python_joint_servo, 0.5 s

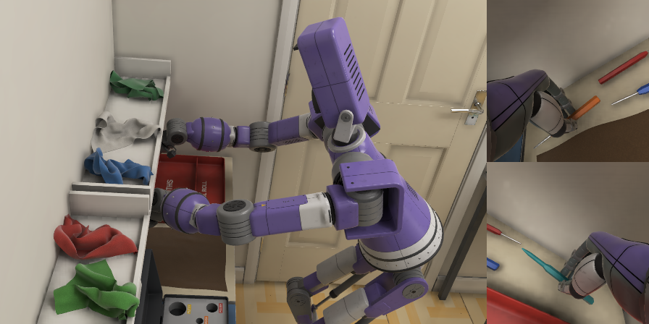R joints 73 31 -28 66 32 -55 14, 694 -304 66, 10 0 -99, 99 -4 10, 8, tips 16 34 124, 21 57 126, 4 56 125, -12 53 122. L joints 108 9 -106 55 51 -52 74, 685 28 43, 0 1 -100, -99 -10 0, 8, tips 15 -33 124, 21 -56 126, 4 -56 126, -13 -51 122. Torso joints 376. Base. Camera 472 1266 1305, -7 -80 -59, -100 1 9
right.servo_j([1.273, 0.539, -0.483, 1.155, 0.551, -0.968, 0.243])
right.gripper.move(0.008)
right.move_thumb(0.016, 0.034, 0.124)
right.move_index(0.021, 0.057, 0.126)
right.move_middle(0.004, 0.056, 0.125)
right.move_ring(-0.012, 0.053, 0.122)
left.servo_j([1.886, 0.150, -1.848, 0.962, 0.898, -0.909, 1.286])
left.gripper.move(0.008)
left.move_thumb(0.015, -0.033, 0.124)
left.move_index(0.021, -0.056, 0.126)
left.move_middle(0.004, -0.056, 0.126)
left.move_ring(-0.013, -0.051, 0.122)
torso.move(0.376)
base.move(0.000, 0.000, 0.000)

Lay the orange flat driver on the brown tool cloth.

right.servo_j([1.150, 0.587, -0.473, 1.423, 0.510, -1.064, 0.348])
right.gripper.move(0.000)
right.move_thumb(0.014, 0.047, 0.119)
right.move_index(0.020, 0.049, 0.123)
right.move_middle(0.004, 0.054, 0.124)
right.move_ring(-0.012, 0.050, 0.120)
left.servo_j([1.917, 0.216, -1.900, 1.251, 0.792, -0.998, 1.427])
left.gripper.move(0.000)
left.move_thumb(0.015, -0.046, 0.121)
left.move_index(0.020, -0.049, 0.123)
left.move_middle(0.004, -0.053, 0.125)
left.move_ring(-0.012, -0.050, 0.121)
